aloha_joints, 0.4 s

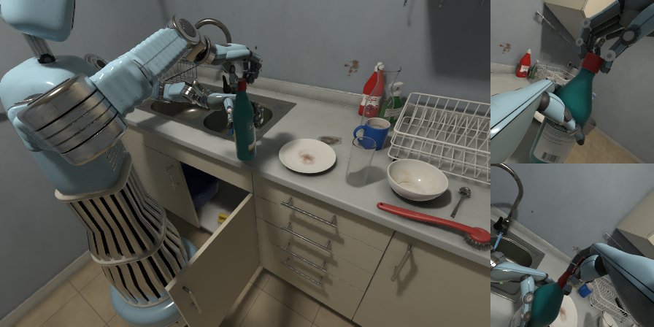R joints 100 75 -70 120 -104 47 -135, 534 -28 1168, 11 9 -99, 79 60 15, 30, tips 16 66 127, 25 114 127, 6 112 127, -11 108 122, -27 110 106. L joints 37 47 -36 124 27 -37 101, 528 -39 1038, -4 -91 -41, -99 8 -7, 67, tips 15 -44 128, 24 -126 128, 6 -128 128, -11 -129 123, -27 -129 106. Torso joints 382. Camera 448 -744 1450, 8 77 -63, 98 -17 -8
[0.645, 0.812, -0.635, 2.161, 0.469, -0.654, 1.763, 0.62, 0.015, -0.044, 0.128, 0.024, -0.126, 0.128, 0.006, -0.128, 0.128, -0.011, -0.129, 0.123, -0.027, -0.129, 0.106, 1.747, 1.307, -1.224, 2.099, -1.819, 0.820, -2.358, 0.28, 0.016, 0.066, 0.127, 0.025, 0.114, 0.127, 0.006, 0.112, 0.127, -0.011, 0.108, 0.122, -0.027, 0.110, 0.106, 0.382]

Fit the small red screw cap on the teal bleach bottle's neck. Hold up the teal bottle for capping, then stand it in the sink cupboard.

[0.651, 0.818, -0.632, 2.168, 0.472, -0.662, 1.764, 0.48, 0.016, -0.056, 0.129, 0.024, -0.113, 0.127, 0.006, -0.120, 0.127, -0.011, -0.126, 0.124, -0.027, -0.126, 0.107, 1.912, 1.066, -1.296, 2.185, -2.127, 1.432, -1.602, 0.13, 0.018, 0.073, 0.126, 0.024, 0.106, 0.127, 0.006, 0.107, 0.128, -0.011, 0.106, 0.122, -0.027, 0.108, 0.106, 0.381]
